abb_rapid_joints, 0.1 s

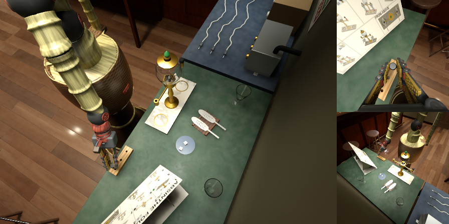R joints 46 -14 92 83 -135 15 -26, 328 -383 938, 20 -48 -86, -92 -39 0, 22. Torso joints 403. Base. Camera 701 -433 1862, -23 39 -89, 91 40 -6
MoveAbsJ [45.9,-13.6,92.0,83.0,-134.6,15.5,-26.0], vmax, fine, tool0;
g_MoveTo 22.3;
Set_torso [403.0];
Set_base [0.0,0.0,0.0];

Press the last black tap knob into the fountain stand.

MoveAbsJ [43.0,-18.2,86.9,92.1,-131.5,14.6,-28.5], vmax, fine, tool0;
g_MoveTo 0.4;
